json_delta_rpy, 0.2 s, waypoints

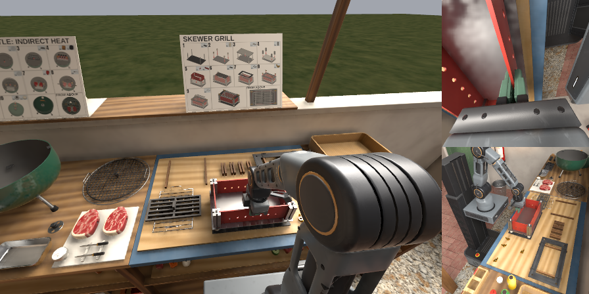R 362 3 124, -1 -1 -100, -100 -1 1, 3. Base. Camera 25 159 718, 77 -7 -63, -9 -100 0

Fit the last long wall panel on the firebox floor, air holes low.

{"arm": {"position": {"x": -0.2, "y": -0.1, "z": -0.2}, "rotation": {"roll": -0.1, "pitch": 0.0, "yaw": 0.0}, "grip": 0.26}}
